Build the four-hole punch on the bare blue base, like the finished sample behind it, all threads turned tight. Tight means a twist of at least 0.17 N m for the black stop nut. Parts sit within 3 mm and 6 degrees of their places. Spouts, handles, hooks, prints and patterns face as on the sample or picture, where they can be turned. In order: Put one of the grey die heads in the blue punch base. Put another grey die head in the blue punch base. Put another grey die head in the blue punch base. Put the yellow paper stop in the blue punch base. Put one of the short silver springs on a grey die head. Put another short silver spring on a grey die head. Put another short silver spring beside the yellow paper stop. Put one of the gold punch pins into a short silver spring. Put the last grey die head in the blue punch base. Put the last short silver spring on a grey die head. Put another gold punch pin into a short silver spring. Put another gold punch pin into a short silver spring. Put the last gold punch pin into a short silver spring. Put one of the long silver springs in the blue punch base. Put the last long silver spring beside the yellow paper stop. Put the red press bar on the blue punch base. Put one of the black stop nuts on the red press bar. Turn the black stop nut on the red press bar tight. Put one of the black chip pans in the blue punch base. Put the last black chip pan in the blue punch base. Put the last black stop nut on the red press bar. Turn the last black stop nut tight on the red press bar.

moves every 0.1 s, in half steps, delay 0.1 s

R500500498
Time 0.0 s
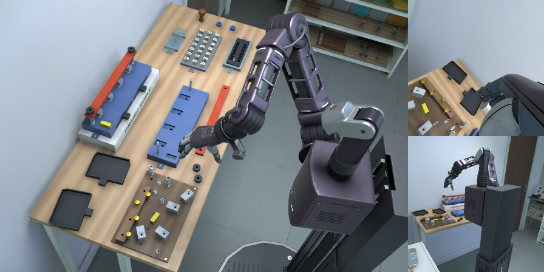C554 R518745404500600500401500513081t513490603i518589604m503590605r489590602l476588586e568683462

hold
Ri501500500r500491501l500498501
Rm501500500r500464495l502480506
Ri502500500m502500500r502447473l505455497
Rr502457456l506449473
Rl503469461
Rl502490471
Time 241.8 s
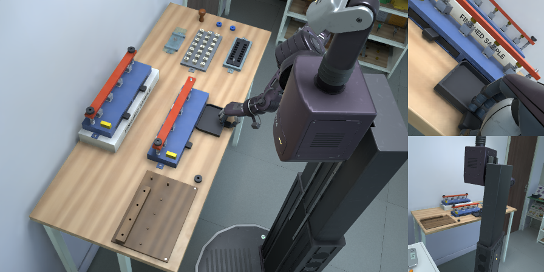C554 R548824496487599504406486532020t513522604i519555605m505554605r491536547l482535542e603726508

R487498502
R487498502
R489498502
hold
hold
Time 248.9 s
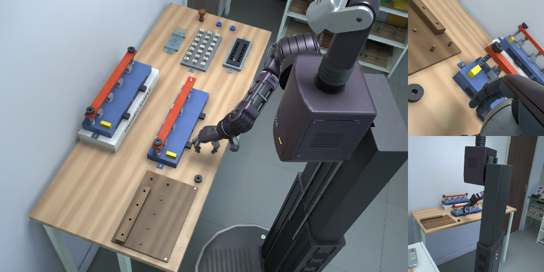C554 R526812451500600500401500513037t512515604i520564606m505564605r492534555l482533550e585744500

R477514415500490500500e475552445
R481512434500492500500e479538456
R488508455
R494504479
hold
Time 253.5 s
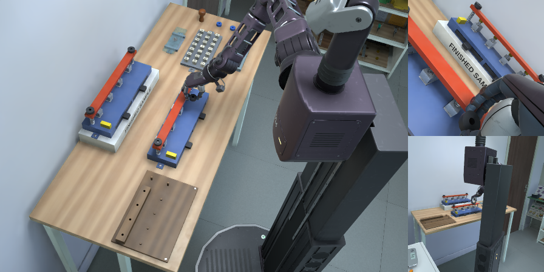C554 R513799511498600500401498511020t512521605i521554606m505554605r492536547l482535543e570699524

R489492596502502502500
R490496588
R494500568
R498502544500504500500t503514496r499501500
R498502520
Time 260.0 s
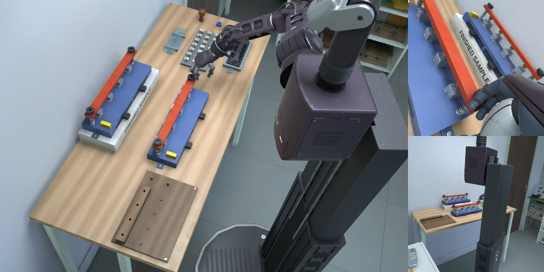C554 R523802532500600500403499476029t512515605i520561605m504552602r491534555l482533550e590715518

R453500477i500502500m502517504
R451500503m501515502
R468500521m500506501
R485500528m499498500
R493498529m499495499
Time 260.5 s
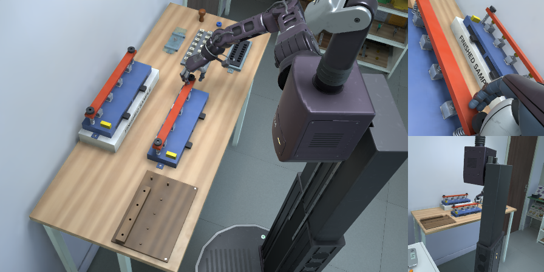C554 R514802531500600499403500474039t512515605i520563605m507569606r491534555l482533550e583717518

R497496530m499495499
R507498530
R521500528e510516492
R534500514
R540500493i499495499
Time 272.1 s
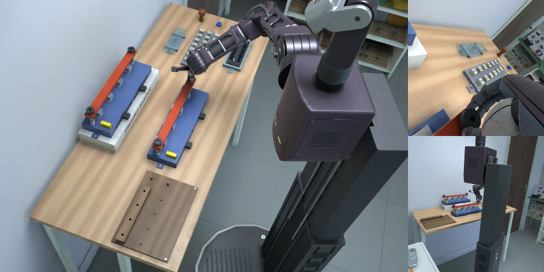C554 R512802531500600500501500600018t511526604i520556605m505556605r492536547l482535543e567720517

R501496496500518500500e491506496
R501498496500496500500
Rt511527488
hold
hold
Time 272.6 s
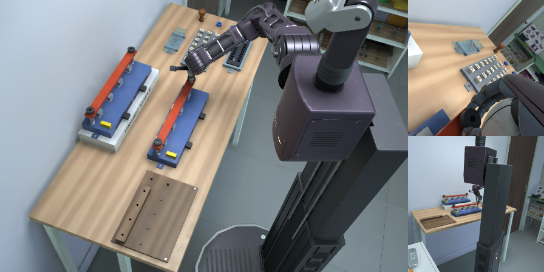C554 R512802531500600500503500600018t512526604i520556605m505555604r492536547l482535543e567719518

hold
R500496498500504500500t510533483i497479492m499484493
R498496500500512500500t511537479i496476490m499481491
R496496501502520500500t511538477i496476489
R496496501502524500500t511540476i494474489m501481491e485510493
R494496501502526500500i494474488m503486493
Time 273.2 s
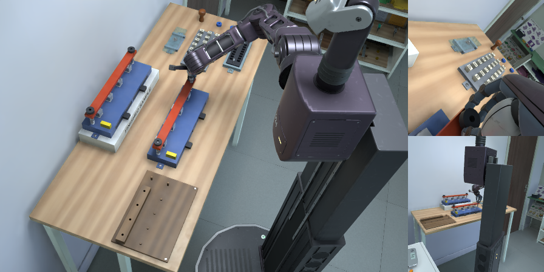C554 R513802531500600500512500599015t511526604i521556605m501551603r492536547l482535543e565721516

R489496502500526502500t511538478i497474489e472492499
R486496501500526502500t509536481i497476491m499488494e461480503
R489496502500526500500t511532484i498479492m502493497e461474503
R489496502500526502500t512530486i499480493m502495497e463480502
R489496502502524502500t512526489i496481493m501495498e468486498
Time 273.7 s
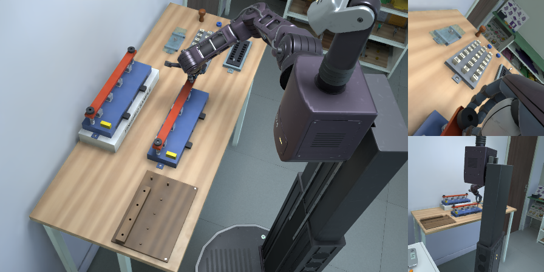C554 R513802531501600500534500594015t510526604i521557606m504550604r492536547l482535543e557718517

R489496504502524502500t512523491i497483494m501496498e468486498
R489496504500526502500t512521492i497482494m501497499e468486496
R489496504500524502500i497484495e474492495
R489496504502514500500t514522492e480494496
R489496502t516524491m500495498e490498498
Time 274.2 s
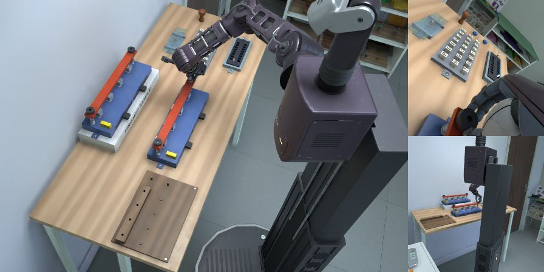C554 R513802531501600500552500585016t508525604i519555605m505551604r492536547l482535543e551715516

hold
R489496502500502502500t516525490i499484495
hold
R496500499500500500500t515522491i498485494m499495498
hold
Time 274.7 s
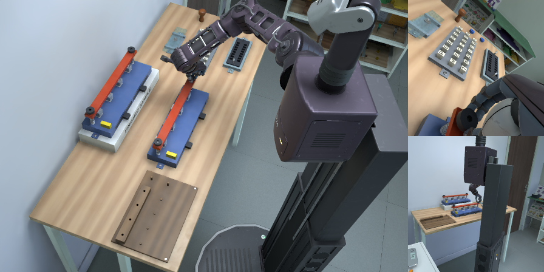C554 R513802531501600500553500585015t508526604i520555606m506551604r492536547l482535543e551715516

R496500499
hold
hold
R498500498500500500500i498483494m500498499
hold
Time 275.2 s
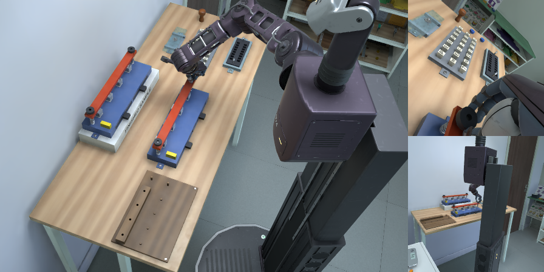C554 R514802531501600500552499585014t510527604i520556605m505550604r492536547l482535543e551715516

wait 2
Rt512520493i497484495
Rt506510497i499492498m500499500
Rt500499500i501500500m500501500
Rt500498500i500502500m500503500
Rt501496500i500504500m500505500
Rt502490500i499509500m500511501r500499502l500499502
Rt503488500m500510501r500499503l500499503
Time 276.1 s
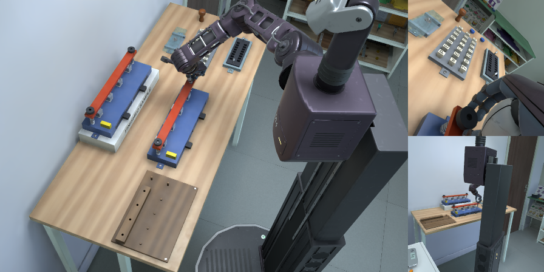C554 R513802531501600500553499585025t510521604i520561606m505555604r492536547l482535543e551715516

R500498498t502492500i500502499r500497504l501498503
Rt501498501i500499500m501504501r500499505l501499504
R498484502502502502500l500500503
R491462504r500501503l500500503e492466509
R497456504500494502500t500501500r500500502e497450516
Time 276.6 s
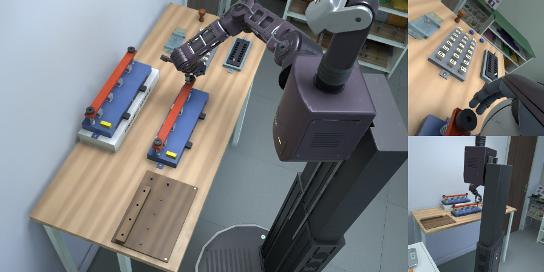C554 R512799531500600500553499585037t512514605i520564606m506563605r492534553l482533548e551712517

R513468504500480500500r500500502
R528484503500468500500l500500501
R534492504500462500500
R536494504500460500500
R534496504500460500500
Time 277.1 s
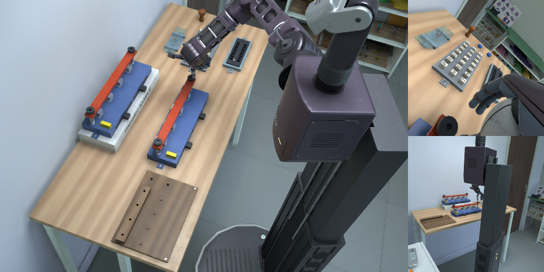C554 R518794533500600500529500596036t512515605i520564606m506564605r492534555l482533550e558703521

R532496504500460500500
R534498504500460500500
R534498504500460500500
R534498504500460500500
R533496506500460500500
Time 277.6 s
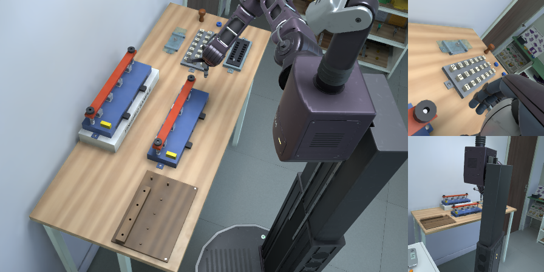C554 R527794535500600500493500600036t512515605i520564606m506564605r492534555l482533550e566695524

R533496506500460500500
R532496504500460500500
R532496504500460498500
R532496504500460500500
R533496506500460500500
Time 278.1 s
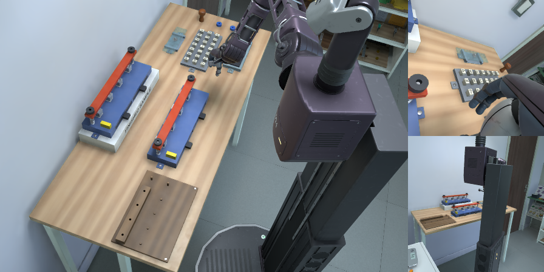C554 R535793536500600500458500591036t512515605i520564606m506564605r492534555l482533550e571688524

R534496504500460500500
R531494506500460500500
R532494504500458500500
R532494504500458500500
R532494504500460500500
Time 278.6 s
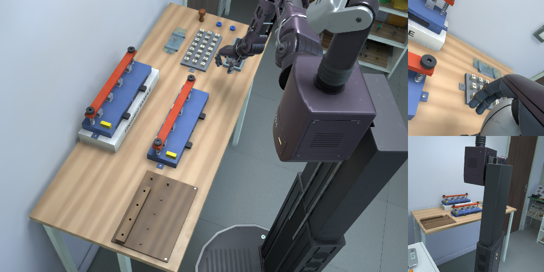C554 R544792538500600500428500569036t512515605i520564606m506564605r492534555l482533550e575683524

R530494505500460500500
R528496503500462500500e518496499
R522494502500468500500e537500498
R518494501500474500500e568502494
R516494501500478500500e585512489
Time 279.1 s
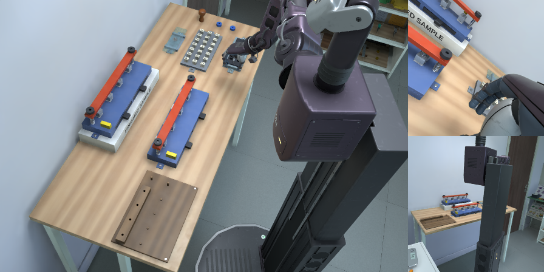C554 R551791540500600500410500544036t512515605i520564606m506564605r492534555l482533550e584682524

R514496499500482500500e586522485
R512496502502486498500e591528478
R506490513504490499500
R506496503502490500500
R506504489498488500500e641620416
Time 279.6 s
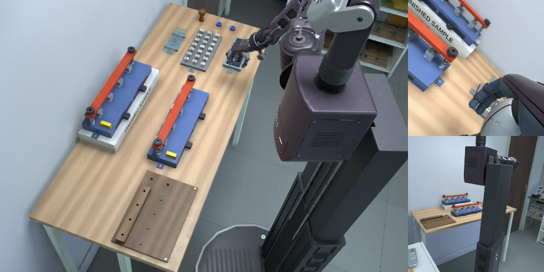C554 R555790542501600502406500533036t512515605i520564606m506564605r492534555l482533550e603687519

R505506485496486501500e637636407
R510504477491480503500
R517498487496472501500
R518494501500470500500
R512496502500476500500
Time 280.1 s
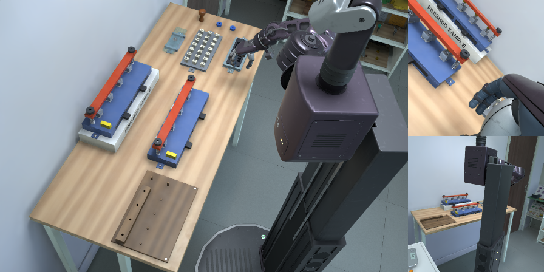C554 R559790541500600500401500515036t512515605i520564606m506564605r492534555l482533550e623709503

R510498502500484500500
hold
hold
hold
R496498497
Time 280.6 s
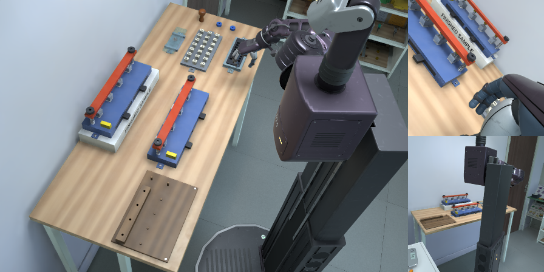C554 R561790541500600500400500508036t512515605i520564606m506564605r492534555l482533550e624711502

hold
hold
hold
hold
hold
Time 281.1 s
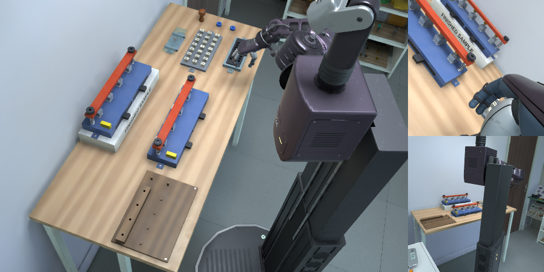C554 R560790541500600500400500508036t512515605i520564606m506564605r492534555l482533550e624711502

hold
hold
hold
hold
hold
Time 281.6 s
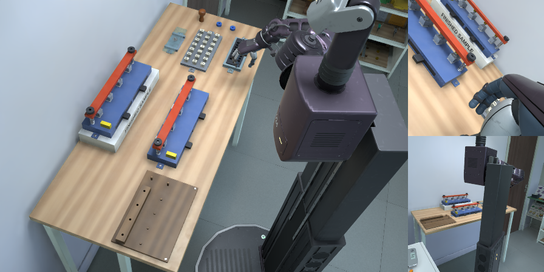C554 R560790541500600500400500508036t512515605i520564606m506564605r492534555l482533550e624711502

done
